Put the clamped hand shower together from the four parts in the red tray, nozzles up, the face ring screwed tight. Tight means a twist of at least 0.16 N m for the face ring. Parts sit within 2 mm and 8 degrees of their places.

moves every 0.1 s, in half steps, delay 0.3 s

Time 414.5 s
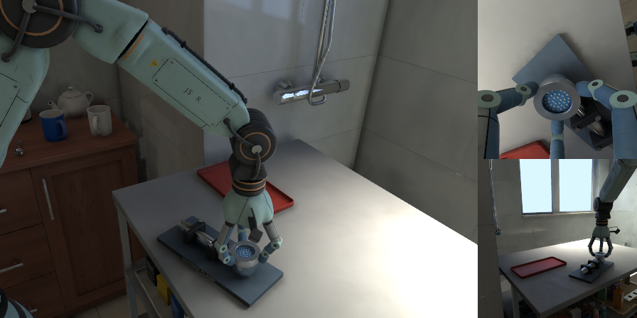C529 R509636395500600501412500547054t500465646i529517646m470517646e439524383

R501504498500616500500
R501502498502616501500
R501502498502616501500
R501502498500616500500
R500502500500616500500
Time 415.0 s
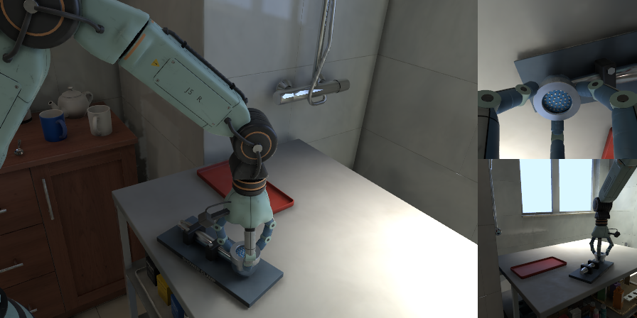C529 R509636395500600500500500600054t500465646i530517646m470517646e439524383

R500502500500618500500
R501502498502616501500
R501502498502618501500
R498502499500616500500
R498502499500616500500
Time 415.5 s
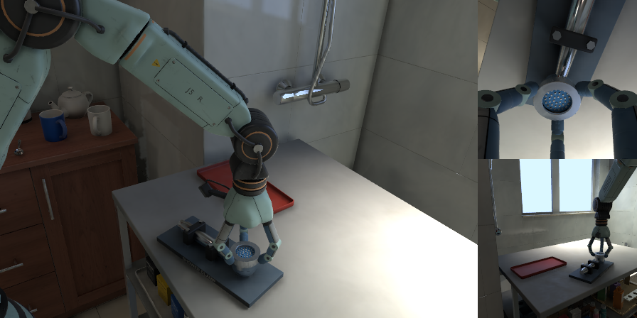C529 R509636395500600500589500546054t500465646i530517646m470518646e439524383

R500502500501614498500
R500502500501614498500
R500502500500616500500i480490493m519487493
R500502500502616501500
R500502500500616500500
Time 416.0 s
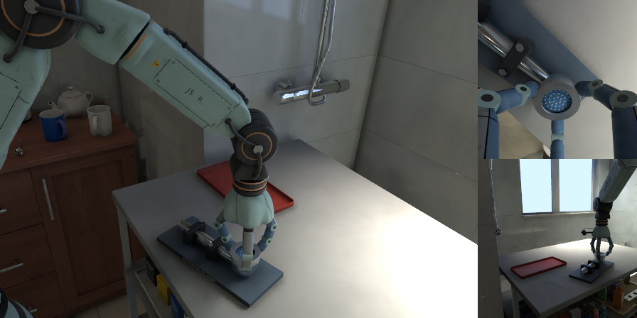C529 R509636395500600500582500443054t500465646i530517646m470517646e439524383

R500502500500618500500
R500502500500616500500
R500502500501616498500
R500502500501616498500
R500502500500614500500
